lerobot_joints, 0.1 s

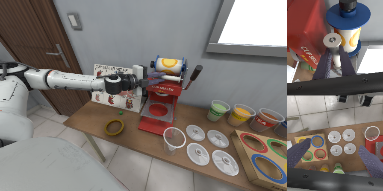R joints 155 26 -125 81 -36 102 -138, 405 -175 435, 0 0 -100, 0 100 0, 128. L joints 108 77 -117 128 -3 -28 11, 577 227 295, 92 -37 -14, 17 5 98, 20. Torso joints 298. Base. Head 34 37. Camera 142 49 521, 66 45 -60, 56 -83 0
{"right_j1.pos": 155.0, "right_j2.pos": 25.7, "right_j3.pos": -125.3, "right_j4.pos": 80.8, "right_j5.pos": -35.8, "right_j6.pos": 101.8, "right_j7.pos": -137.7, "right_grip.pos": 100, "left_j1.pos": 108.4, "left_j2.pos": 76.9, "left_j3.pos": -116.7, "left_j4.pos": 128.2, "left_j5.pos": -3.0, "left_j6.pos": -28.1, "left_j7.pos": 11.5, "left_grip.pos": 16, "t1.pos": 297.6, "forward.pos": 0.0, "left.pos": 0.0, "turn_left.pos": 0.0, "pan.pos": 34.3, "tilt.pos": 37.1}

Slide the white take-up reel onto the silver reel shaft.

{"right_j1.pos": 155.0, "right_j2.pos": 25.7, "right_j3.pos": -125.3, "right_j4.pos": 80.8, "right_j5.pos": -35.8, "right_j6.pos": 101.9, "right_j7.pos": -137.8, "right_grip.pos": 100, "left_j1.pos": 107.3, "left_j2.pos": 74.3, "left_j3.pos": -115.7, "left_j4.pos": 128.0, "left_j5.pos": -3.2, "left_j6.pos": -30.4, "left_j7.pos": 12.5, "left_grip.pos": 8, "t1.pos": 297.8, "forward.pos": 0.0, "left.pos": 0.0, "turn_left.pos": 0.0, "pan.pos": 34.3, "tilt.pos": 37.1}
